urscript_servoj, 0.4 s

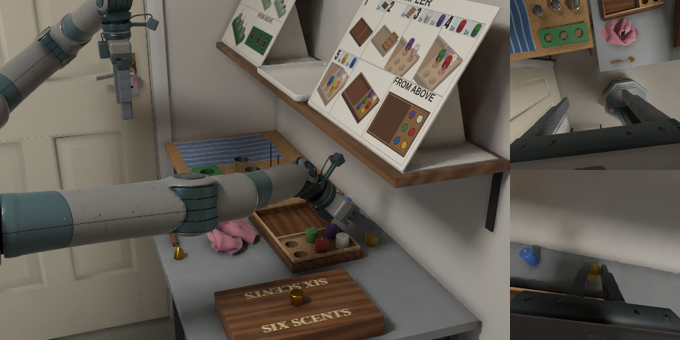R joints 84 -5 -103 35 -125 42 -122, 968 30 46, 76 5 -64, 7 -100 0, 28. L joints 110 61 -72 119 118 -115 66, 440 338 315, 0 0 -100, 0 -100 0, 128. Torso joints 572. Base. Camera 324 -1124 751, 27 88 -39, 95 -30 -1
servoj([1.4743, -0.0885, -1.7960, 0.6023, -2.1755, 0.7399, -2.1270]) # right
rq_move(198) # right
servoj([1.9251, 1.0590, -1.2526, 2.0764, 2.0633, -2.0097, 1.1579]) # left
rq_move(0) # left
set_torso([0.572])
set_base([0.000, 0.000, 0.0000])

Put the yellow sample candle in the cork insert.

servoj([1.5307, -0.0167, -1.8052, 0.7829, -2.2095, 0.8148, -2.0324]) # right
rq_move(214) # right
servoj([1.9256, 1.0587, -1.2524, 2.0773, 2.0639, -2.0095, 1.1592]) # left
set_base([0.000, 0.000, -0.0002])
